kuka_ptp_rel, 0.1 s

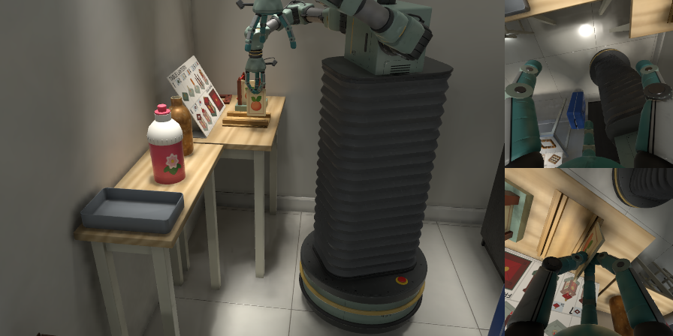R joints 90 75 -104 115 -124 92 124, 393 -407 908, 0 1 -100, 34 94 1, 1, tips 0 -10 147, 6 4 146, -6 5 146. L joints 119 22 -90 95 -104 122 -57, 449 69 1202, 0 0 -100, 0 -100 0, 142, tips 0 82 147, 71 -41 147, -71 -41 147. Torso joints 394. Base. Camera 762 1429 1465, -17 -88 -45, -98 19 -2

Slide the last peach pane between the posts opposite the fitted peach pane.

R: PTP_REL {A1 2.94, A2 1.39, A3 0.83, A4 -1.01, A5 0.12, A6 4.33, A7 -4.52}
R: GRIP(0.0)
